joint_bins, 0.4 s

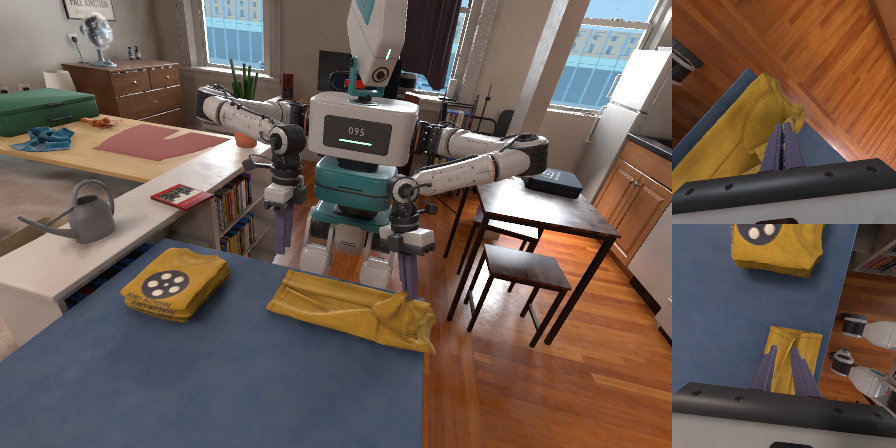R joints 105 24 -99 91 99 -85 -26, 497 -86 972, 9 0 -100, -100 -2 -9, 26. L joints 106 40 -113 110 79 -84 33, 478 238 902, 22 27 -94, 57 74 35, 4. Torso joints 342. Base. Camera 1120 174 1442, -84 -18 -51, -26 96 9

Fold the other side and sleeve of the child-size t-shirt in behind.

128 128 128 128 128 128 128 52 118 108 103 156 79 115 179 5 129 128 128 128
